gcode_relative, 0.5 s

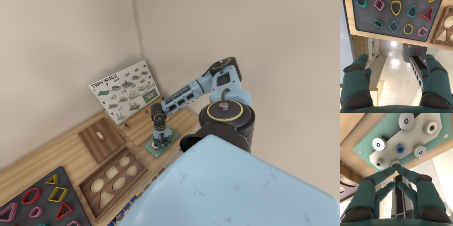R 283 -276 75, -16 15 -98, -67 -74 0, 3, tips 18 -10 131, 19 10 131, -19 10 131, -19 -10 131. L 327 363 289, 0 0 -100, 0 -100 0, 112, tips 19 66 131, 19 -66 131, -19 -66 131, -19 66 131. Base. Head -56 51. Camera 94 -64 688, 35 -53 -77, -83 -56 0

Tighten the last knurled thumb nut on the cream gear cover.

T1 G91 G1 X0.1 Y-17.2 Z-0.1 A0.3 B0.2 C63.1 S4.0
